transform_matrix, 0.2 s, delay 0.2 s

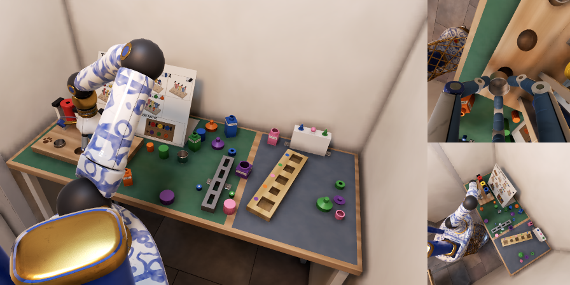R 456 -38 88, 0 0 -100, 74 -67 0, 36, tips 0 -26 146, 22 13 146, -23 13 146. Base. Camera -436 -75 838, 69 -31 -66, -38 -93 5
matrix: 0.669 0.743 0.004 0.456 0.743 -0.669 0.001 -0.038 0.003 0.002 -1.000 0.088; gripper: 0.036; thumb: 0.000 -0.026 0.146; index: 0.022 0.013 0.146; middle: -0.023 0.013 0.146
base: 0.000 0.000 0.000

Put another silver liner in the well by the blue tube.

matrix: 0.665 0.747 0.010 0.464 0.747 -0.665 0.007 -0.034 0.012 0.003 -1.000 0.077; gripper: 0.021; thumb: 0.000 -0.019 0.143; index: 0.014 0.008 0.142; middle: -0.015 0.009 0.143
base: 0.000 0.000 0.001
